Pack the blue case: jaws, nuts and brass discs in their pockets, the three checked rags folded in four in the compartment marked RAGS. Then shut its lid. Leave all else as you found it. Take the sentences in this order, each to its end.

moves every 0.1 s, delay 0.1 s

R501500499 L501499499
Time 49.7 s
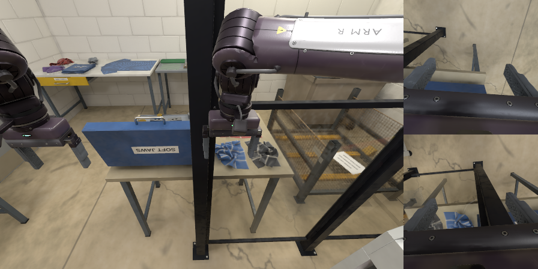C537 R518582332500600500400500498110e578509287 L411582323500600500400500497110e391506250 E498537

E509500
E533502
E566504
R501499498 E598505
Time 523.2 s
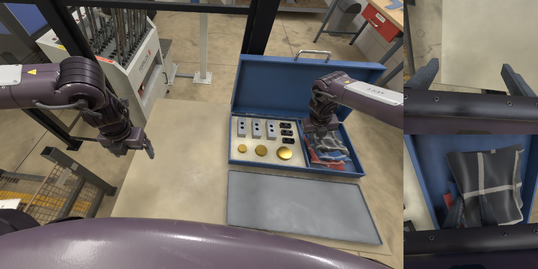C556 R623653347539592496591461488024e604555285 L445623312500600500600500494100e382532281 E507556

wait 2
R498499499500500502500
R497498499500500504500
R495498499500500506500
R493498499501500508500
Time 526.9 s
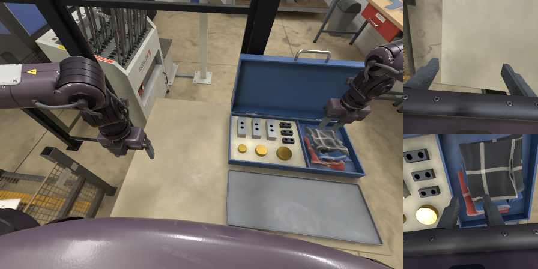C556 R619628345504600502597497477038e616540272 L445623312500600500600500494100e382531281 E507556

R491471505505515502500e500485496
R491469506505516502500e499485497
R491470506505516502500e498485498
R491470506505516502500e498487498
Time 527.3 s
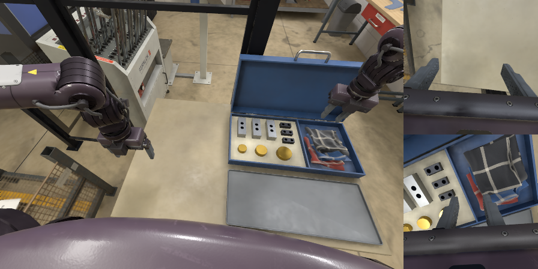C556 R615615348502600509589503455038e616534269 L445624312500600500600500494100e382531281 E507556

R490469505505517502504e497487499
R490468506505517502500e496486499
R491469507505516502500e495484499
R491471508505516502500e494487502
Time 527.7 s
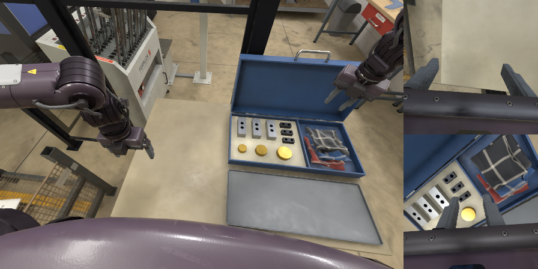C556 R611601351502599516574509434042e616527266 L445623312500600500600500494100e382531281 E507556

R490473510505516503500e494490503
R490476513505516503500e491490508
R491477517505515504500e489488508
R492480519506515504500
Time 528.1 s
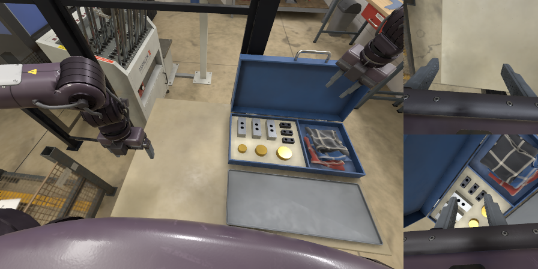C556 R607591358502597523555518419042e613522267 L445623312500600500600500494100e382531281 E507556

R492480520506516504503
R491481520506516504500
R491481520506515504500
R492481520506515505495
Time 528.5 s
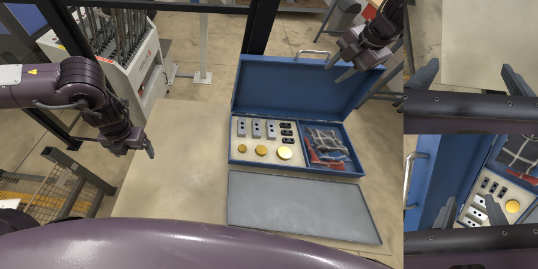C556 R603582367502595531533529410045e609520271 L445623312500600500600500494100e382531281 E507556

R492482520506515505500
R492483521506515504500
R493486521506515504505
R495491524505514504514
